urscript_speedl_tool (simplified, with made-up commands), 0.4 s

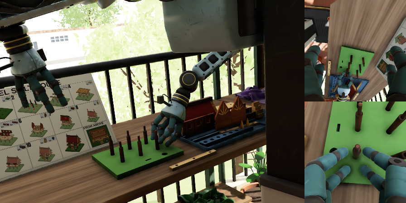R -7 352 935, -52 77 -36, -60 -3 80, 23, tips 19 -19 131, 19 20 131, -19 17 131, -19 -17 131. L -289 140 717, 14 98 16, -73 0 68, 112, tips 19 66 131, 19 -66 131, -19 -66 131, -19 66 131. Base. Camera 398, -2 23 97, 99 11 0

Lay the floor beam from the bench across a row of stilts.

right: speedl(in_tool([0.056, 0.003, -0.071, 0.00, 0.00, 0.00]), a=5)
right: rq_move(207)
right: set_thumb([0.000, 0.000, 0.000])
right: set_index([0.000, 0.000, 0.000])
right: set_middle([0.000, 0.002, -0.001])
right: set_ring([0.000, 0.000, 0.000])
left: speedl(in_tool([0.000, 0.000, 0.000, 0.00, 0.00, 0.00]), a=5)
left: rq_move(1)
left: set_thumb([0.000, 0.000, 0.000])
left: set_index([0.000, 0.000, 0.000])
left: set_middle([0.000, 0.000, 0.000])
left: set_ring([0.000, 0.000, 0.000])
set_base([0.000, 0.000, 0.000])
